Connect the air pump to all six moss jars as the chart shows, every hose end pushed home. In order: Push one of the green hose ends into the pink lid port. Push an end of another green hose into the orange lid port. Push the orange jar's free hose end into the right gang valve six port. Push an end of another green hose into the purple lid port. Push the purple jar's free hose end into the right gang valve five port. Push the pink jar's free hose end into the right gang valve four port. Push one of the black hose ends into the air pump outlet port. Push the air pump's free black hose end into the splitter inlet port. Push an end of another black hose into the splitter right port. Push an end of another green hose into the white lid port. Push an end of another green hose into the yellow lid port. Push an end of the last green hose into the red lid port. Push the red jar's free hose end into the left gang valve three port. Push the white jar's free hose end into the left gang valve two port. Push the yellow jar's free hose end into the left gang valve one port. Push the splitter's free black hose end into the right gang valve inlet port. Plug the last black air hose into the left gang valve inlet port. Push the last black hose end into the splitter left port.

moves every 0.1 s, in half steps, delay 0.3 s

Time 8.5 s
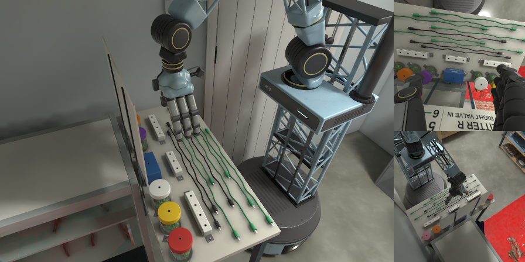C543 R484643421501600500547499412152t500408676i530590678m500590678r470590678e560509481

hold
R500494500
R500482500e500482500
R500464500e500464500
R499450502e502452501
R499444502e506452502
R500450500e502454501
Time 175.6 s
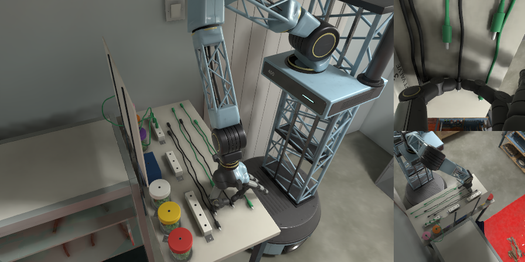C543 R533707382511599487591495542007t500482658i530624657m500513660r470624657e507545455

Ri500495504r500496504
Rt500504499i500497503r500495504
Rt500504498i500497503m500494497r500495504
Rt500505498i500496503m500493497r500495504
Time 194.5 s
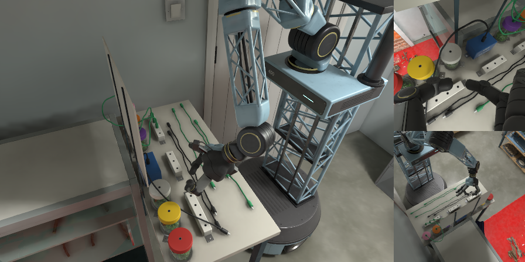C543 R499678381441580512518498598024t500475658i530622660m500522660r470624658e526529440

R565552427492514461500i500503497e458572486
R551554441492510468500
R541554455491508476500
R530550468493506483500
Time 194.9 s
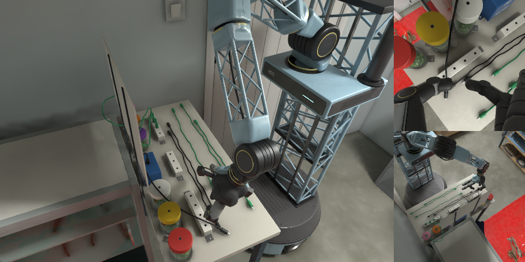C543 R516688364469594513528495596024t500475658i530625657m500522660r470623658e519540437

R520540477496504488500
R511524487496502492500
R503510497
hold
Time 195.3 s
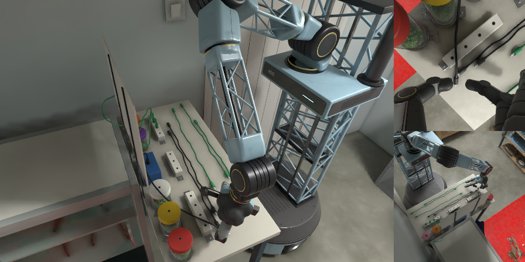C543 R524698355485598511532495594024t500475658i530625656m500522660r470623658e513552433

hold
R500512500501502498500
R497524501
R497528501502502501500
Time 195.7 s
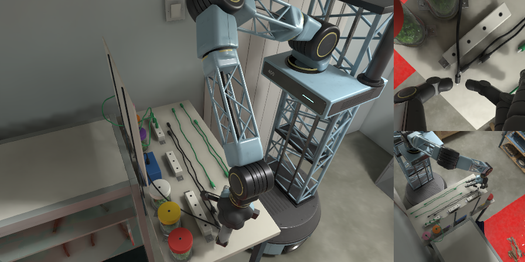C543 R525700354487599510533495594024t500475658i530625656m500522660r470623658e512556432

R497522501
R499514502
R499508502
R500504500
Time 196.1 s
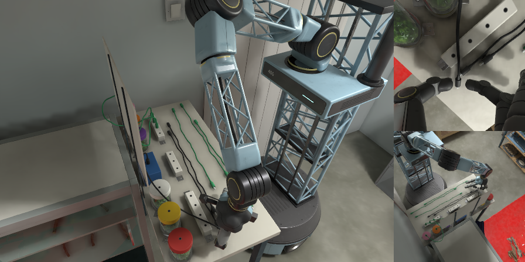C543 R524704354488599511534494594024t500475658i530625656m500522660r470623658e511558431

hold
hold
hold
Rt500504500m500497500
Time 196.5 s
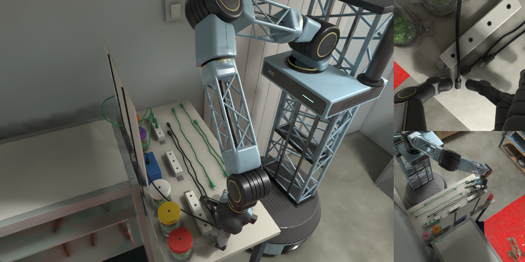C543 R524706355487599511534494594024t500475658i530625656m500522660r470623658e511560430

Rt500505500m500495500
Rm500495500
Rt500504500m500495500
Rt500503500m500495500
Rt500503500m500495500
Rt500504500m500495500
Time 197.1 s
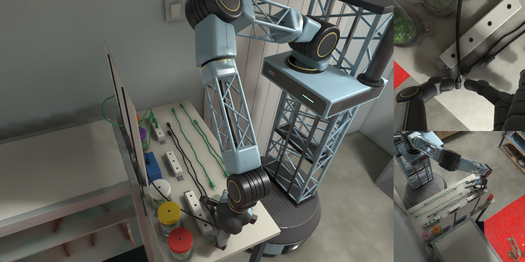C543 R524706355487599511534494594016t500479658i530625656m500518660r470623658e511560430

Rt500504500m500495500
Rt500502498i500499501m500495497r500501499
Rt500507495i500493506m500486491r500498502
Rt500513491m500477484r500494505
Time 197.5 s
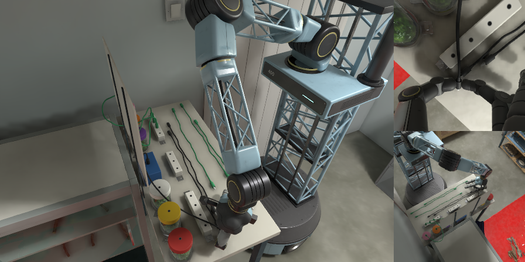C543 R524706355487599511534494594008t500482658i530625656m500513660r470623658e511560430

Rt500515490i500493506m500476483r500491507
Rt500517490i500492506m500474483r500491507
Rt500515491i500492506m500476484r500494505
Rt500512493i500492506m500481488r500496503
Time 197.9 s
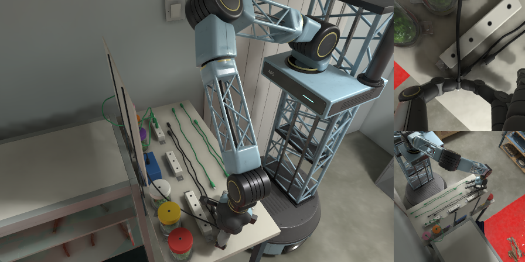C543 R524706355487599511534494594006t500483658i530620661m500512660r470620661e511560430

Rt500509495i500492505m500486492r500496503
Rt500508496i500492505m500487493r500497502
R499488508499502502500i500492505r500499501
R501466523501504504500i500492504
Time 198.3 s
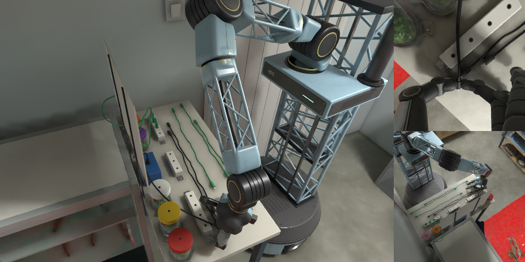C543 R524706355487599511534494594005t500483658i530612667m500512660r470609669e511560430

R503446547503506511500t500509495i500495503m500486492
R506436571507510517500i500497501
R507438593509514522500t500510494i500497501m500483490
R509446613512518527500t500512493i500498501m500481488
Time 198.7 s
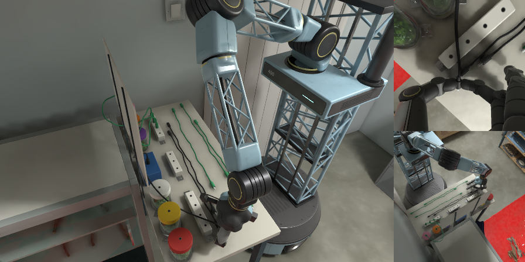C543 R524703356486598511535495593005t500483658i530602673m500512660r470606671e512556431

R508454627515520530500t500513492i500497501m500478486
R509460632517520531500t500515491i500497501m500476484e546442503
R506464633518520529500t500517489m500474481
R504466632518520529500
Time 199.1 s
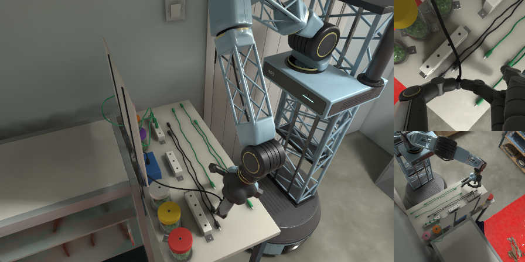C543 R525691375473595517544496590005t500483658i530597675m500512660r470607671e520539436

R502466633518520529500t500518489m500473481
R500466633516518527500
R496468632515516526500e518476508
R491468634515516526500
